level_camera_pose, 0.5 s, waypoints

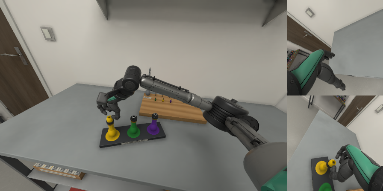R -130 299 307, -1 100 0, -89 -1 46, 14, tips 17 26 106, 17 68 108, 6 43 71, -10 41 62, -21 39 57. L -461 148 206, 0 100 0, 35 0 -94, 96, tips 15 12 123, 21 -106 124, 4 -106 125, -13 -107 122, -28 -104 102. Base. Head -20 23. Camera 435, 3 51 86, 100 -5 0
R468575327499600500411499546014t500500500i500500500m500500500r500500500l500500500 L385537301500600500535500406096t500500500i500500500m500500500r500500500l500500500 B500500500 E500500

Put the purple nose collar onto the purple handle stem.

R510577352500600500424499565023t500494500i499506500m501500503r500500504l500500501
